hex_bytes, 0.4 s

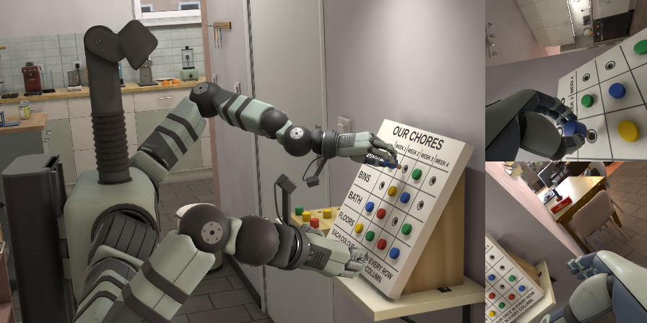R 123 362 992, 21 18 96, 86 43 -27, 81, tips 13 -10 103, 18 89 104, 3 90 105, -11 90 102. L 298 333 1406, 84 50 21, -47 48 74, 16, tips 13 -25 104, 20 -54 105, 5 -54 105, -8 -37 46. Base. Camera 585, -1 22 98, 100 6 0

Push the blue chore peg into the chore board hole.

8008058008008008000008008008008008008008008008008008008007F78108EC7FD7D67F0F9F800800800800800800800800800800800800800800800
